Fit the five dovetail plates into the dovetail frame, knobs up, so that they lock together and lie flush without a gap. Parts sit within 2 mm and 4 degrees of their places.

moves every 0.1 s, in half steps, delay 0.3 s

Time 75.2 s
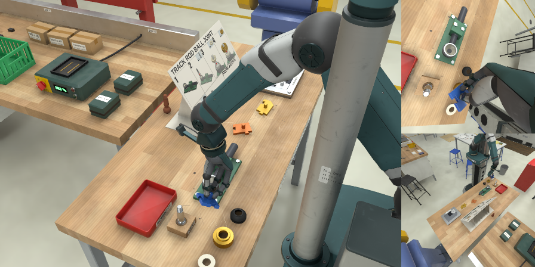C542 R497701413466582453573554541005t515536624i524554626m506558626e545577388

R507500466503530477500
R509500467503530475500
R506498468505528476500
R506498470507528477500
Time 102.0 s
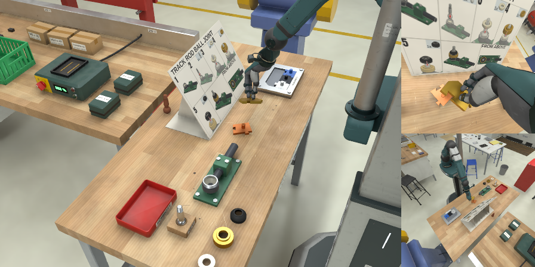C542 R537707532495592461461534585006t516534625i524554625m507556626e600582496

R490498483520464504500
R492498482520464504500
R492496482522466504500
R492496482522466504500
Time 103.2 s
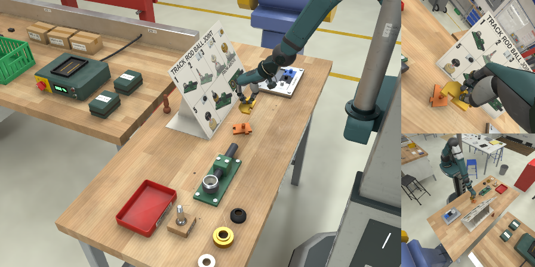C542 R532707525502600506409499542005t515534624i524553625m507556626e599580490

B511500500
B522500500
B534500499
B545500499
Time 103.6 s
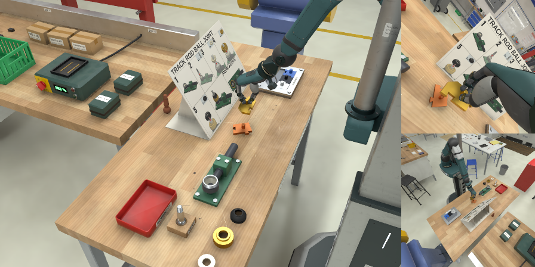C542 R532707525502600507409499542005t515534624i524553625m507556626e599580490

B554500500
B561500500
B565500500
Rt500511497i499498500 B567500499
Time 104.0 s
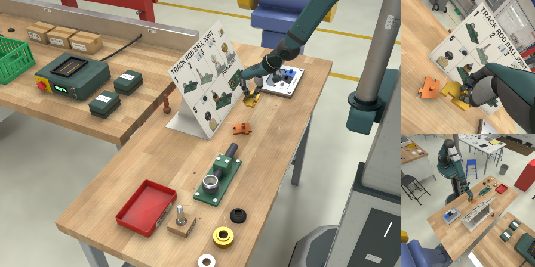C542 R538707537502600507409499542005t515534624i524553625m507556626e605580502

B567500499
B564500499
B559500500
B552500500
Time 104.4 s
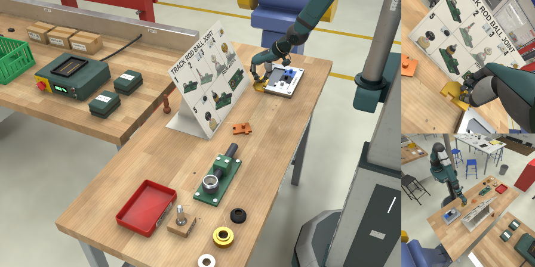C542 R550707561502600506409499542005t515534624i524553625m507556626e617580526

B543500500
B532500500
B521500500
hold
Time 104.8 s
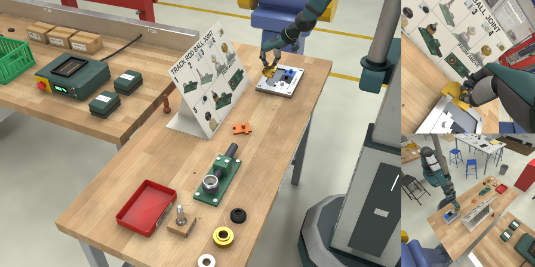C542 R561707584501600506409499542006t515534625i524554626m507556626e628580548

hold
hold
hold
hold
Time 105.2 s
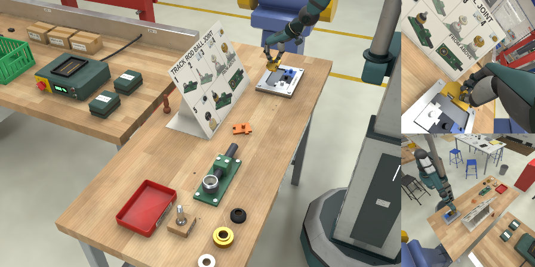C542 R566707593501600506409499542006t515534625i524554626m507556626e632580557

hold
hold
R506540511500504500500
R512580524499508502500
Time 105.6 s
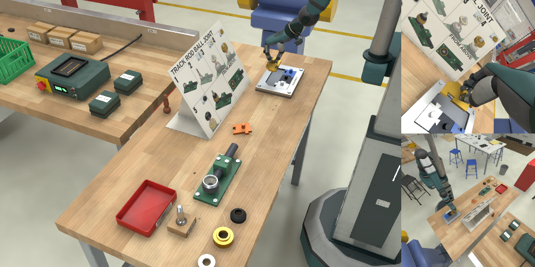C542 R565707592501600506409499542006t515534625i524554626m507555626e632580557

R509586521
R504564510500502500500
R504540501
R503524499
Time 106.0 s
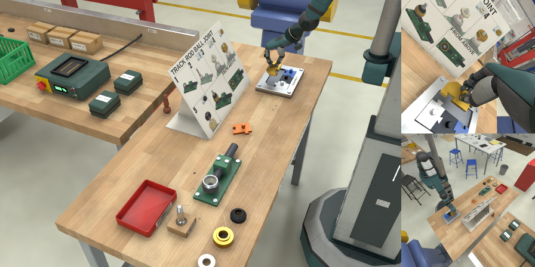C542 R567715594501600506411499545006t515534625i524554626m507556626e629585561

hold
R500500500
hold
hold
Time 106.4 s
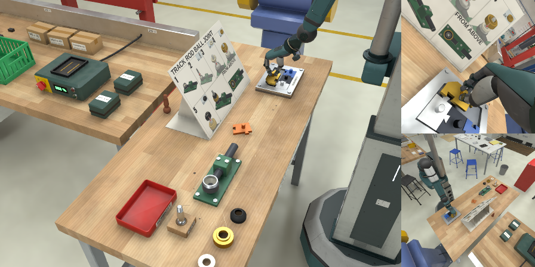C542 R567726596502600506411499546006t516534625i524554626m507555626e624593564

hold
R503498497499502502500
R504498495
hold
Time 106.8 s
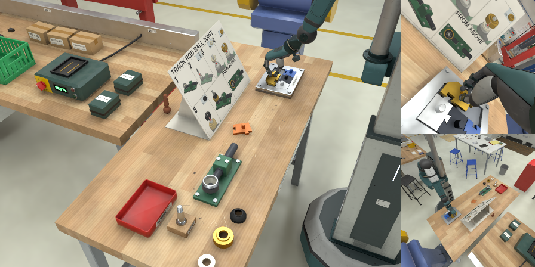C542 R567726596501600506411499546006t516534625i524554626m507556626e624594564

hold
hold
hold
hold
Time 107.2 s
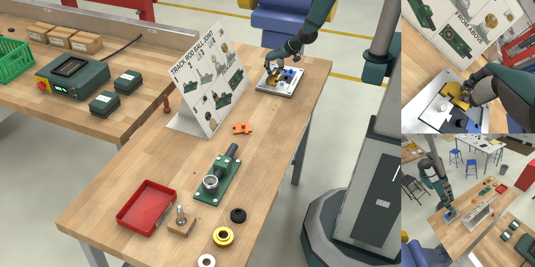C542 R567726595501600506411498546006t516534625i524554626m507555626e624593564

R501498498498502499500
hold
R500502500
R500504500
R500504500
R498502499
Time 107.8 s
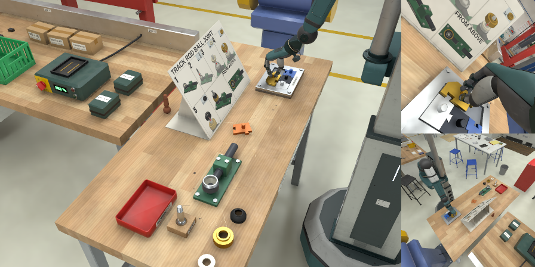C542 R567727595501600505412499547006t516534625i524554626m507556626e624594564

R499500497
hold
R503498499
hold
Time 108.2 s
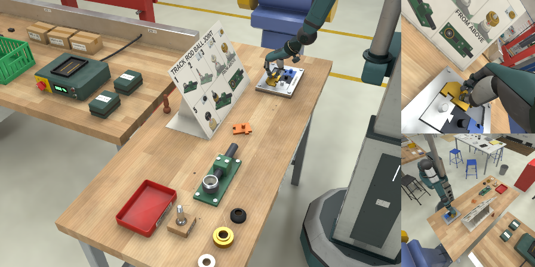C542 R567728595501600505412499547006t515534625i524554626m507556626e624595564

R503502499
R500504500
R500506500
R502504501
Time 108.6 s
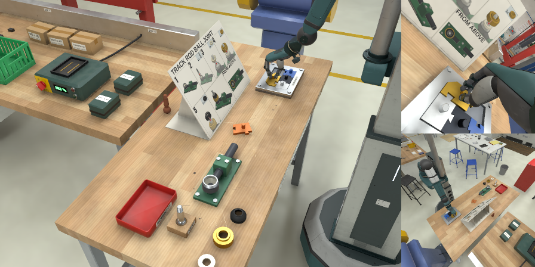C542 R567728595501600505412499547006t515534625i524554626m507556626e624595564

R502502501
hold
hold
R500498500
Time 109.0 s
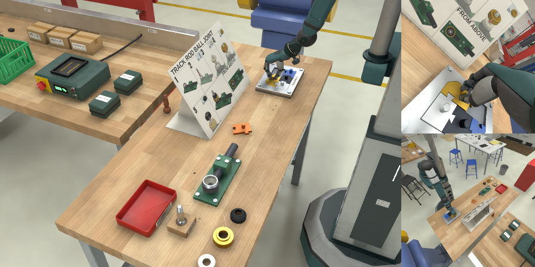C542 R567730595501600505412499547006t515534625i524554626m507556626e623596565

R500500500t500509497m499494497
Rt500503499i500499500m500498499
Rt500499500i500501500m500501500
Rt500497500i500504500m500503500
Rt500495500i500506500m500505500
Rt500494499i501511500m500508499
Rt500498500i500507500m500506500
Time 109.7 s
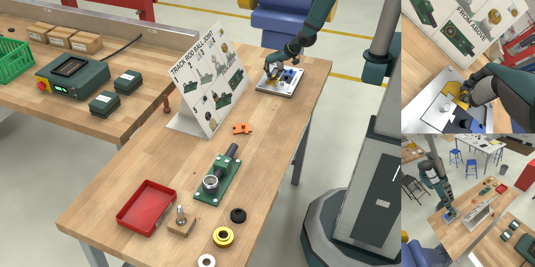C542 R567730595501600505412499547007t515533625i524554626m507556626e623596565

Rt500501500m500503500
R500498500t500499500i499504500m500504500
R500490500
R500478500
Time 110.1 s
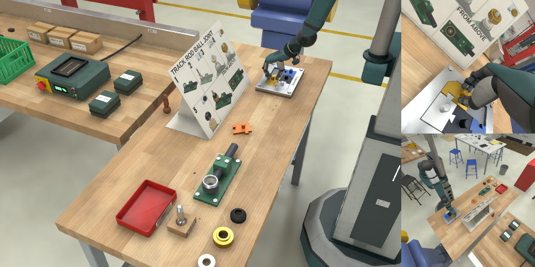C542 R567730595501600505412499547020t515528624i525563626m507563625e623596565

R502460501
R500444500
R500430500
R500426500
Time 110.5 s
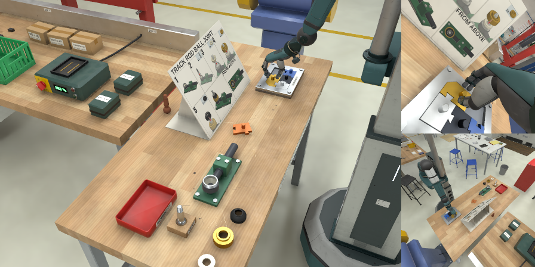C542 R567728595501600505412499547025t515527624i524567626m507567625e624595564

R500452500
R500482500
hold
R500500500
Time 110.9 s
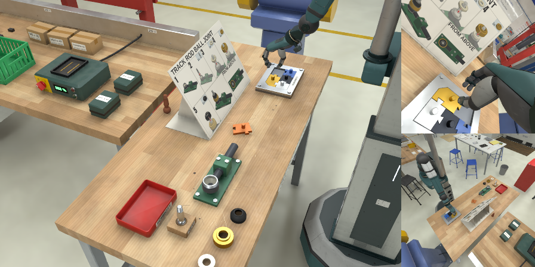C542 R567714595501600505412498547025t515527624i524567626m507567625e630584561

R504500506500502500500
R519500538500510500500
R533500573500518500500
R541500592497522501500
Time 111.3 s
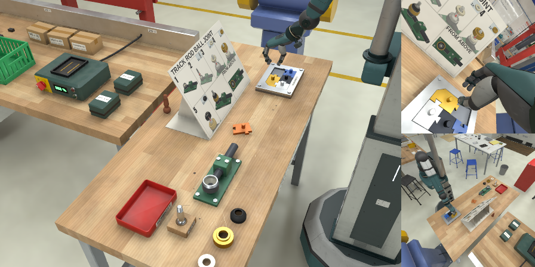C542 R567712595501600505412499547025t515527624i524567626m507567625e631583560

R542500594497522501500
R542500594500522500500
R543498597500520500500
R543498597500520500500
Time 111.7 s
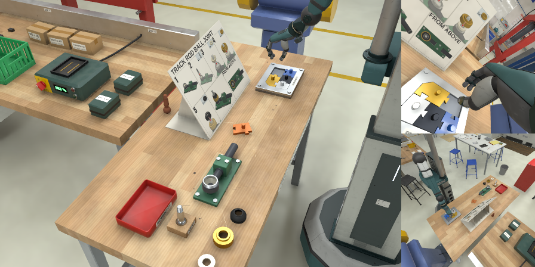C542 R573712608501600504417499556025t515527624i524567626m507567625e634584566

R543500597499520502500
R543500597499520502500
R546500596500520500500
R546498596500518500500
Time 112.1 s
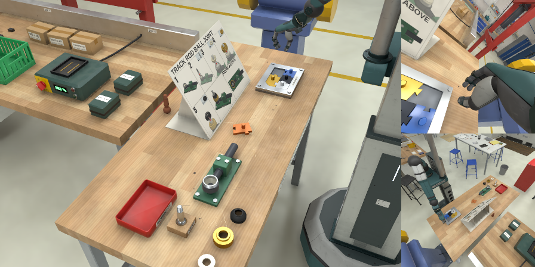C542 R581712627501600502427499568025t515527624i524567626m507567625e639586574

R546498596500518500500
R547500594499518502500
R545500587499516502500
R530498555500510500500
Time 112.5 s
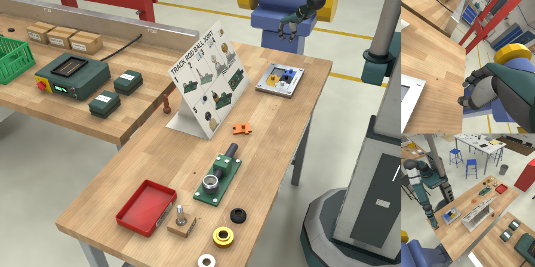C542 R590712647501600501438500578025t515527624i524567626m507567625e644590582

hold
hold
R502500501502500501500
hold
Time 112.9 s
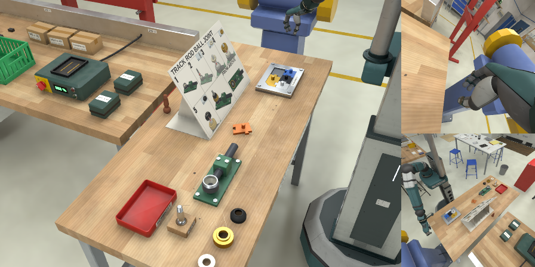C542 R598712664501600500447500585025t515527624i524567626m507567625e648595589

hold
hold
B497500500
B491500500
